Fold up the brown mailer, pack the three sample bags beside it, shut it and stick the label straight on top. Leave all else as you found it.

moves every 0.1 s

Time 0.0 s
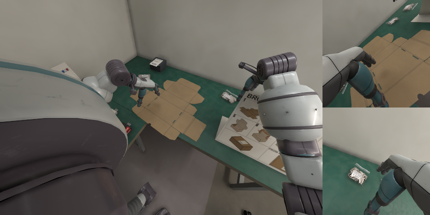C553 R622611362500600500574499567119t521486652i530630654m506630655e609602238 L482621359501600501426501433119t521513652i530370654m506370654e371615292

hold
R500495500e495501502 L500497500e499496501
R500486501e486499505 L501489501e497487503
R500475501501500499500e479491507 L501479501501500499500e495477504
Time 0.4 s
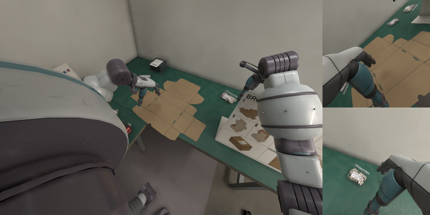C553 R623609363500600501574499567119t521486652i530630654m506630655e607605240 L483621360501600501426501433119t521513652i530370654m506370654e371615294

R500468501e477485507 L500472501e495472505
R500467500e477482508 L500469500e496472506
R500472500500500499500e480480505 L501472500500500499500e498475505
R500477500e482479502 L501477500e498477502
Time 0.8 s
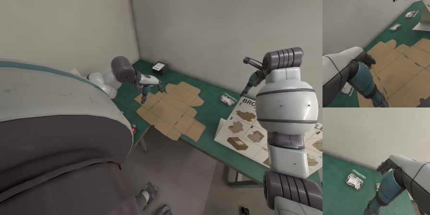C553 R627607368501600502574498567119t521486652i530630654m506630655e602609247 L488620365502600502426503433119t521513652i530370654m506370654e374615300

R500482499e481480501 L500481500500500500500e498479501
R500485499e479480501 L499482500500500501500e498479501
R499494499499500501500e476482499 L498489499e497480499
R499505499e477492500 L498498498499500501500e496485497
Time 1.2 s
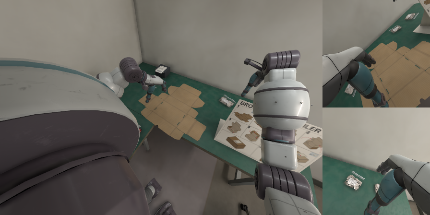C553 R634613373500600501574499567119t521486652i530630654m506630655e600611253 L494625370502600502426502433119t521513652i530370654m506370654e379617306

R499510499e485501500 L499504499499500501500
R499509500499500500500
hold
hold
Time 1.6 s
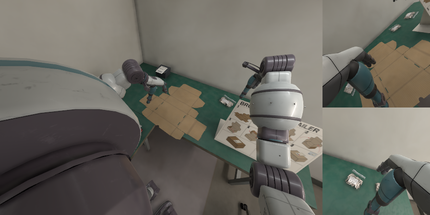C553 R634617373500600500574500567119t521486652i530630654m506630655e596612253 L494627370501600501426501433119t521513652i530370654m506370654e379617306

hold
B493499508
B480498523
B465496542
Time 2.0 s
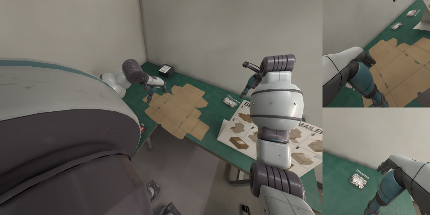C553 R633618373499600500574501567119t521486652i530630654m506630655e596612251 L493627370500600500426500433119t521513652i530370654m506370654e379616308

B454494555
B449493561
B450493559
L502499499 B458494550
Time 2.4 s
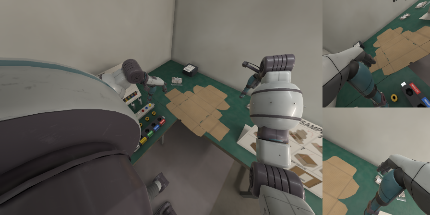C553 R634616374501600500574499567119t521486652i530630654m506630655e601612254 L495627371501600501426502433119t521514652i530370654m506370654e384617311

B472496534
B489498515
hold
hold
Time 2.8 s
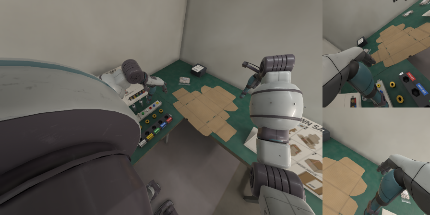C553 R634616374501600501574499567119t521486652i530630654m506630655e597612254 L494626370501600501426502433119t521514652i530370654m506370654e380617307

R502503502
hold
hold
hold
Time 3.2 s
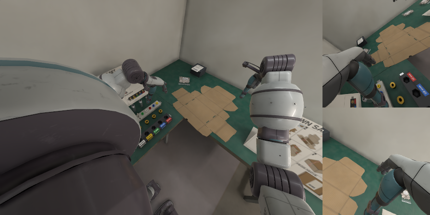C553 R634616373500600500574499567119t521486652i530630654m506630655e597612253 L494626370501600501426501433119t521514652i530370654m506370654e379617307

hold
hold
hold
hold
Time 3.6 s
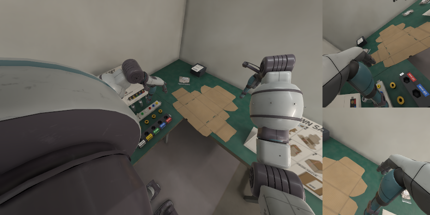C553 R634617373500600500574500567119t521486652i530630654m506630655e596612253 L494627370501600501426501433119t521514652i530370654m506370654e379617306

R499499499 Lm500501500
Li497500500m500518500
Li494500500m500550485
Li493500499m502567457
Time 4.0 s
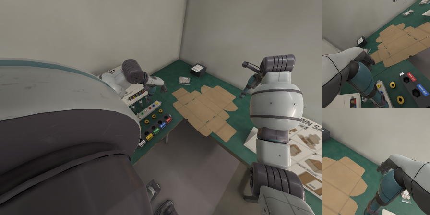C553 R634617373500600500574499567119t521486652i530630654m506630655e597612253 L494627370501600501426501433112t521514652i527371653m506391653e379617306

Li494500499m503555442
Lm503526455
Li499500500
Lm500501493
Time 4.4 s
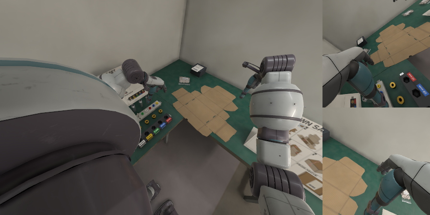C553 R634616373500600500574499567119t521486652i530630654m506630655e597612253 L494627370501600501426501433085t521514652i521371653m509445595e379617306

hold
hold
Ri499500500m500494500
Ri496500500m500465495
Ri494500499m501435470
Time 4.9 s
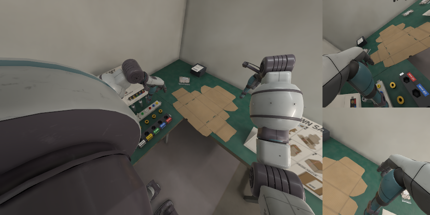C553 R634616373500600500574499567112t521486652i528629654m506608653e597612253 L494627370501600501426501433085t521514652i522371653m508445593e379617306

Ri493500499m502436449
Rm503461446
hold
Rm501497487
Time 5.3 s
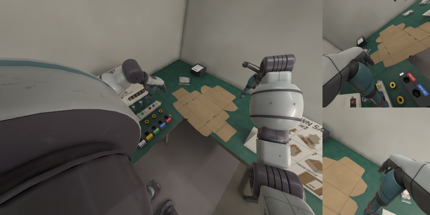C553 R634616373500600500574499567086t521486652i522630653m508555595e597612253 L494627370501600501426501433085t521514652i522371653m508445593e379617306

Rm500499496
hold
hold
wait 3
R500506498501496499500t500503501i500490502e509501490 L515503505500508500500t500497501i500510502
